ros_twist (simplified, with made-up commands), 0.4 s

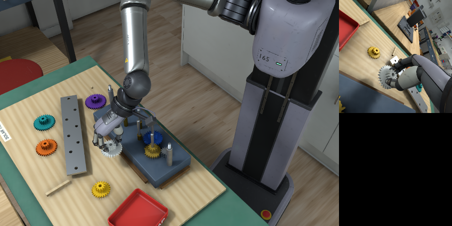R 549 -245 952, 0 -1 -100, 90 -43 0, 17, tips 13 23 104, 20 53 106, 5 53 105, -8 36 47. Base. Camera 928 239 1730, -54 -40 -74, -60 80 1

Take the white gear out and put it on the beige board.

twist: {linear: {x: 0.041, y: -0.013, z: -0.103}, angular: {x: -0.01, y: 0.01, z: -0.15}}
gripper: {position: 0.003}
thumb: {thumb_x: 0.000, thumb_y: 0.000, thumb_z: 0.000}
index: {index_x: 0.000, index_y: 0.000, index_z: 0.000}
middle: {middle_x: 0.000, middle_y: 0.000, middle_z: 0.000}
ring: {ring_x: 0.000, ring_y: 0.000, ring_z: 0.000}
cmd_vel: {linear: {x: 0.000, y: 0.000}, angular: {z: 0.000}}
